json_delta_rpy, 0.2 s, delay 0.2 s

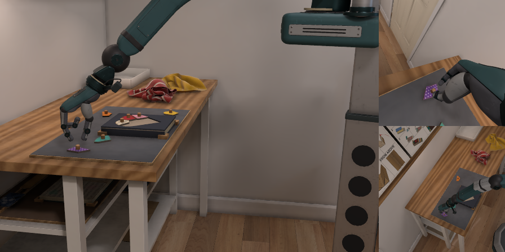R 612 474 852, 0 0 -100, 77 63 0, 9, tips 15 29 125, 15 64 125, 7 44 74. Camera -166 1413 1207, 41 -87 -26, -90 -43 1

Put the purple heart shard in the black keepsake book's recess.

{"arm": {"position": {"x": -0.2, "y": -0.1, "z": -8.0}, "grip": 0.05, "thumb": {"thumb_x": 0.0, "thumb_y": 5.9, "thumb_z": -1.0}, "index": {"index_x": 0.1, "index_y": -3.8, "index_z": 0.0}}}
